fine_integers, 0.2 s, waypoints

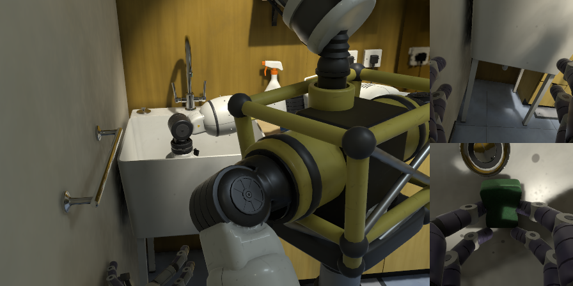R 750 -22 591, 2 -4 -100, -91 -42 0, 45, tips 29 -35 235, 29 36 235, -29 31 234, -29 -30 234. L 454 316 626, 75 -65 -7, -62 -74 25, 202, tips 29 117 235, 29 -117 234, -29 -117 234, -29 117 234. Camera -490 784 1474, 73 -56 -39, -62 -78 -3
74953,-2161,59138,26309,-16777,535,4504,2948,-3478,23495,2948,3586,23515,-2948,3124,23377,-2948,-3021,23381,45399,31634,62642,18740,-4453,15898,20170,2948,11686,23452,2948,-11688,23449,-2948,-11687,23449,-2948,11688,23449

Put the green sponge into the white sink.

74950,-2167,59069,26321,-16782,523,4228,2948,-3578,23495,2948,3586,23415,-2948,3624,23477,-2948,-3521,23481,45417,31626,62629,18742,-4449,15898,20170,2948,11686,23452,2948,-11688,23449,-2948,-11687,23449,-2948,11688,23449
